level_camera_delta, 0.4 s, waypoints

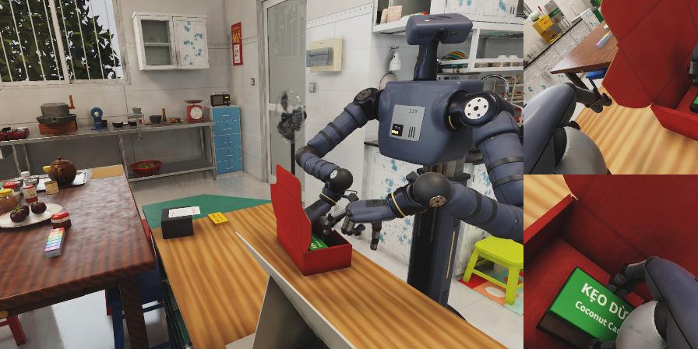R 152 520 944, 0 100 0, -96 0 -29, 53, tips 15 14 124, 24 82 125, 6 82 125, -10 43 56, -22 42 51. L 209 388 720, -26 94 20, 91 31 -27, 96, tips 15 12 123, 24 -106 124, 6 -107 125, -10 -40 66, -21 -39 60. Base. Camera 1299, -1 29 96, 100 3 0

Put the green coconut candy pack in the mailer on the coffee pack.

R500502499500500500501t500499500i500502500m500501500r500499500l501499501 L500500500i500499500m501499500r500500499l500500499
